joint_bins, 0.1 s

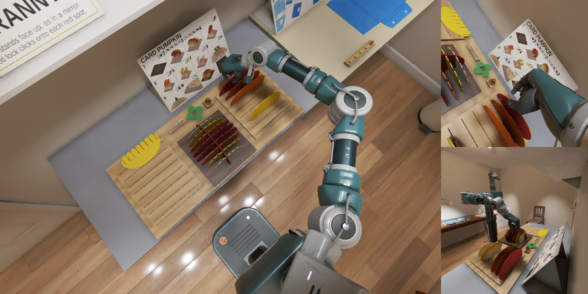R joints 90 60 -98 69 108 -48 -26, 650 -361 220, -2 0 -100, 88 47 -1, 5, tips 15 32 124, 15 61 126, 6 43 74, -9 40 66, -22 39 59. Torso joints 766. Base. Camera 272 34 1082, 20 -19 -96, -65 -76 1

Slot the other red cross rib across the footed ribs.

124 124 128 116 126 132 135 12 128 128 128 128 128 128 128 128 128 128 128 128 128 128 128 128 128 128 128
